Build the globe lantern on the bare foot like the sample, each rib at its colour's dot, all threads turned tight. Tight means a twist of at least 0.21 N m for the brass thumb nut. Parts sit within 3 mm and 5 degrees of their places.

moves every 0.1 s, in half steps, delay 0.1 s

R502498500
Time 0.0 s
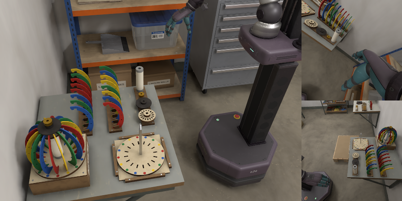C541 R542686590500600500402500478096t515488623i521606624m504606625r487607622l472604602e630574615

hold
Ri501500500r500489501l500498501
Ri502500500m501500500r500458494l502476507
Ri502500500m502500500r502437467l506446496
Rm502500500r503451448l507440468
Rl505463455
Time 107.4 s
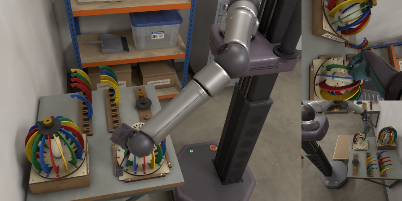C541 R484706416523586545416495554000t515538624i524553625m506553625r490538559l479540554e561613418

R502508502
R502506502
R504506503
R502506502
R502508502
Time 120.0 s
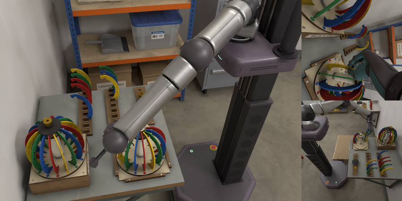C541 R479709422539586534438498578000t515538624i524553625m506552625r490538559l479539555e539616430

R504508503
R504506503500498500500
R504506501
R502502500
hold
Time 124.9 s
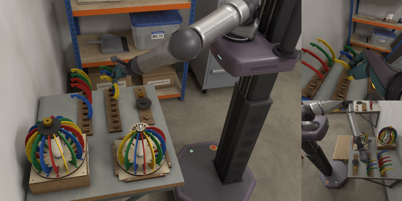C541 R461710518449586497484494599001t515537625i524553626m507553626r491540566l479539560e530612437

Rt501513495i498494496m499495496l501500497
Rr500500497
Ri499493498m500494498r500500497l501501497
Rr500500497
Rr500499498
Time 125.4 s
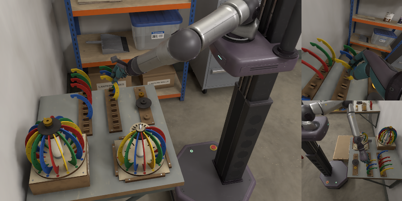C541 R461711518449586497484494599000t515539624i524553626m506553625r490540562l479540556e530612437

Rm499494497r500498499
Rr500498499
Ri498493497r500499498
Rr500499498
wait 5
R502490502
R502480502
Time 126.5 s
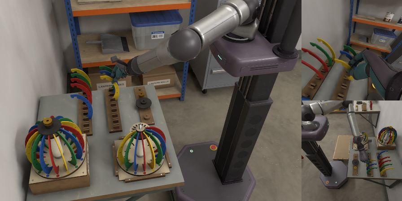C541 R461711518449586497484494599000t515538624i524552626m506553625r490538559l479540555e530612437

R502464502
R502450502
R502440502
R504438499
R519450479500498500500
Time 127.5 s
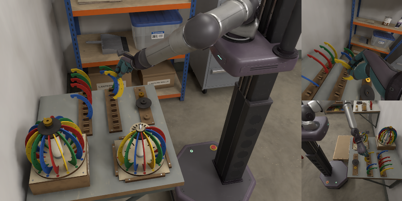C541 R470696506450586495479494598000t515538624i524552626m506553625r490538559l479540555e543597428

R597508379498478498500
R598508377498478498500
R597506379498476498500
R598506377500476498500
R595506379500478498500
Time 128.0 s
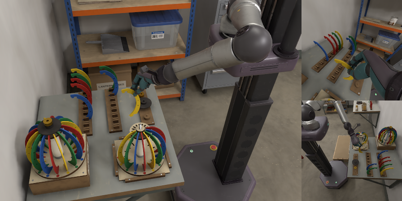C541 R490698478452587487464495593000t515538624i524552625m506553625r490538559l479540555e576598416

R595508379500480498500
R589508384500482498500e649502521
R579510395498484498500e628500526
R549516418e580508518
R520526446e535522507
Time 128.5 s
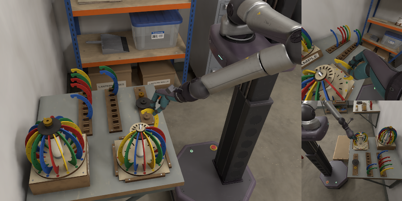C541 R510700452456587480451495587000t515538624i524552625m506553625r490538559l479540555e611599417

R500530474500498500500e504528499
R494528489
R496518499
R498512500
hold
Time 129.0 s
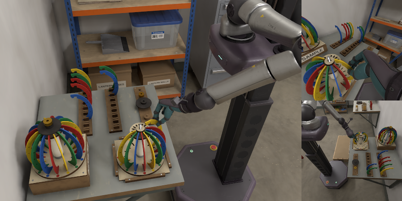C541 R512705444456587479449495586000t515538624i524552625m506553625r490538559l479540555e615604418

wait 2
R501500504
hold
R502500502
R500502502
R500504500498502500500
R500508502
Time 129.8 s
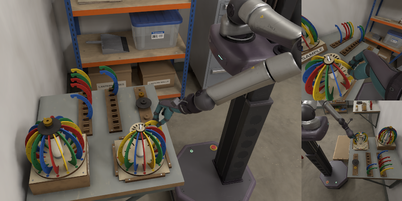C541 R512706444456587479449495586000t515538624i524552625m506553625r490538559l479540555e615605418

R500508502
R500508502
R500508502
R502508502
R502508502
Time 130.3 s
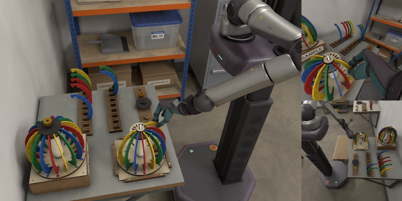C541 R512708444456587479449496586000t515538624i524552625m506553625r490538559l479540555e614606417

R500508502
R500508502
R500508502
R500506502
hold
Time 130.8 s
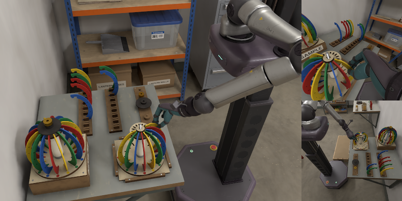C541 R512710444456587479449496586000t515538624i524552625m506553625r490538559l479540555e614608417

R500498502
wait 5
R502500502
R502502502
R502504502
R500506502
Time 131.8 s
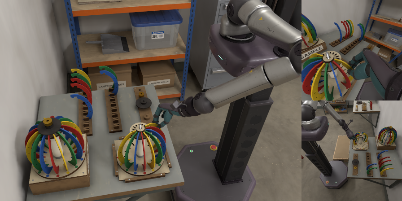C541 R512710444456587479449496586000t515538624i524552625m506553625r490538559l479540555e614608417

hold
R500506500
hold
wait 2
R500504502
R500502502
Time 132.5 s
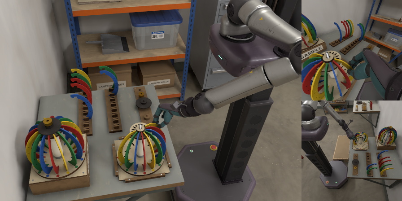C541 R512710444456587479449496586000t515538624i524552625m506553625r490538559l479540555e614609417

R500500502
R500500500502500498500
hold
R500504500
R500506500
R500508502
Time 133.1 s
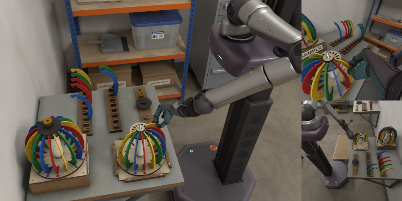C541 R512710444457588479449495586000t515538624i524552625m506553625r490538559l479540555e614608417

R500500502
hold
hold
hold
hold
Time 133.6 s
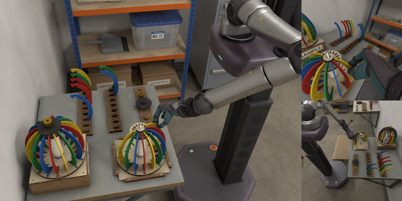C541 R512710444457588480449495586000t515538624i524552625m506553625r490538559l479540555e614608417

hold
R500498500
R500500500
R500502500
R500506502
R502506502
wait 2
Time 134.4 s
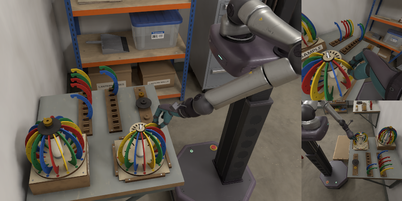C541 R512711444457588479450495586000t515538624i524552625m506553625r490538559l479540555e614609417

R500504502
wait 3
R500502502
R500500502
R500500502502500498500
hold
R500502502
R500506502
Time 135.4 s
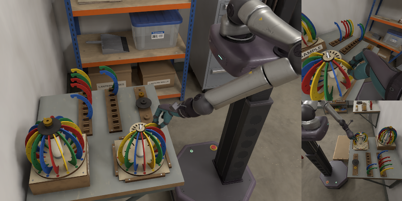C541 R512711444457588480450495586000t515538624i524552625m506553625r490538559l479540555e613609417

R500508502
R500510502
R500498502
hold
hold
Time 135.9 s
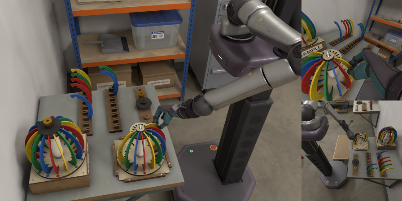C541 R512712444457588480449495586000t515538624i524552625m506553625r490538559l479540555e613609417

hold
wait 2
R502500502
R502502502
R502504502
R500506502
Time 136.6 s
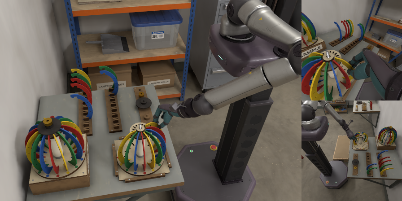C541 R512711444457588480450495586000t515538624i524552625m506553625r490538559l479540555e613609417

R500506502
R500506502
R502506502
hold
hold
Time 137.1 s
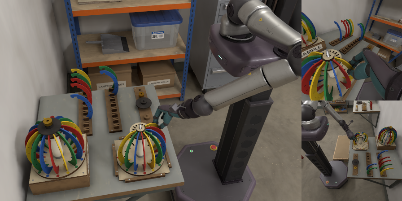C541 R512712444457588480450495586000t516538624i524552625m506553625r490538559l479540555e613610417

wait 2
R500502502
R500500502
R500498502502500498500
hold
R500502502502500498500
R500504502
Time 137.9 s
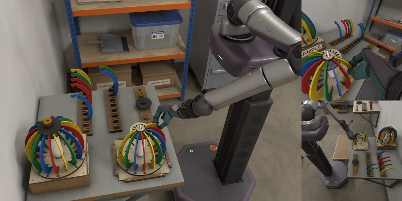C541 R512712444458589481449494586000t515538624i524552625m506553625r490538559l479540555e613609417

R500506502
R500510502
R500498502
hold
hold
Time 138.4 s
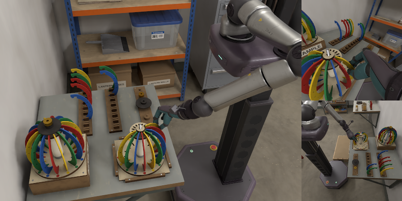C541 R512712444458589481449494586000t516538624i524552625m506553625r490538559l479540555e613610417

hold
hold
hold
R502500502
R502502502
R502504502
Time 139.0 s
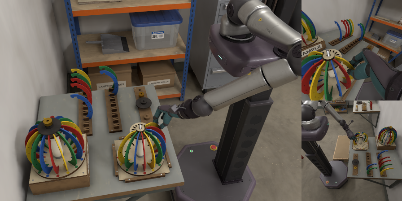C541 R512712444458589481449494586000t515538624i524552625m506553625r490538559l479540555e613609417

R502504502
R502506502
R502506502
hold
hold
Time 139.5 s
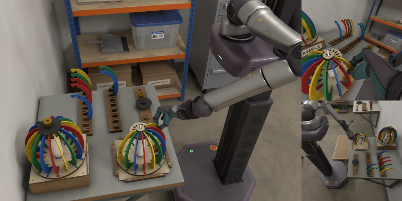C541 R512713444458589481449494586000t516538624i524552625m506553625r490538559l479540555e613610417

Rt500509497i499495498m500496498
R499502504t500503499i500498499m500498499
R499500504t500499500i500501500m500501500
R503496507t500497500i500503500m500503500
R521480519t500495500i500505500m500505500
R534464540t500491500i499511500m500510500r500501503l500500502
R515462575498504500500t499495500i499509500m500507500l500500503
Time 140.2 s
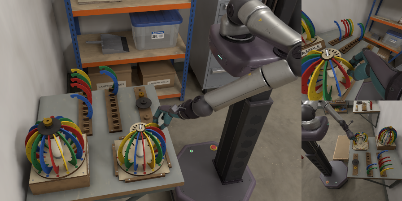C541 R513712445458589481449494586005t516535624i525555625m506556625r490538559l479540555e614609417

R478470604498508500500r500502505
R440482624500512500500
R421486630500514502500r500501503l500500501
R417490633500516502500l500499501
R415490633499518504500
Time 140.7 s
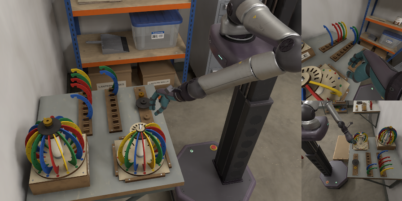C541 R508706466457589483455494589018t515530624i524564625m506563625r491540565l479540558e599604414

R415492633499518504500l500499501e330510514
R415490631499520504500e333510531
R417490631500520502500e337502544
R417490631500520502500e341498559
R415490631499518504500e347496572
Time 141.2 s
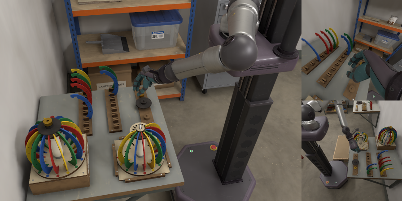C541 R489704494453588489467494594018t515530624i524564625m506563625r491540566l479539559e562605418

R415492631499518504500e358496581
R417490633499516504500e369496591
R417492629500514502500e382498597
R425494618500512502500
R434502599500510502500
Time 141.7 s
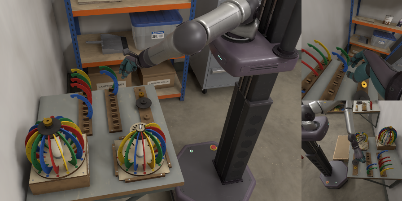C541 R470703522451587495480494598018t515530624i524564625m506563625r491540566l479539559e530604437

R451512569
R467520542
R481520517
R491516507
hold
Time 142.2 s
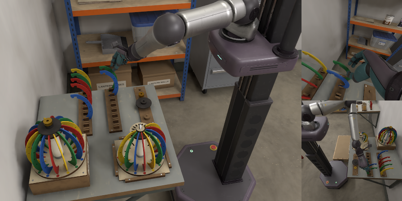C541 R460705537450586497484494599018t515530624i524564625m506563625r491540566l479539559e519607450

R500504502
hold
R502500500
hold
R502502500t500504500i500496500m500495500
R496512499
